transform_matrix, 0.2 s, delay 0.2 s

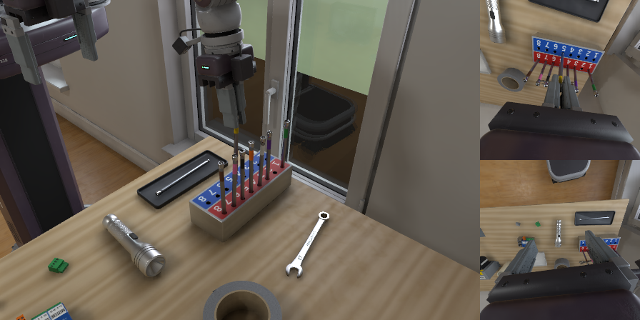R 434 -142 325, 0 0 -100, 0 100 0, 94. L 634 36 204, 20 -6 -98, 11 99 -3, 9. Camera 993 -480 581, -45 66 -60, 83 56 0
right matrix: -1.000 -0.001 -0.002 0.434 -0.001 1.000 0.000 -0.142 0.002 0.000 -1.000 0.325; gripper: 0.094
left matrix: -0.974 0.111 0.196 0.634 0.102 0.993 -0.056 0.036 -0.201 -0.034 -0.979 0.204; gripper: 0.009

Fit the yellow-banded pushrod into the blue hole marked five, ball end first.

right matrix: -1.000 -0.001 -0.001 0.434 -0.001 1.000 0.000 -0.142 0.001 0.000 -1.000 0.325
left matrix: -0.974 0.111 0.197 0.634 0.102 0.993 -0.056 0.036 -0.201 -0.034 -0.979 0.182; gripper: 0.000
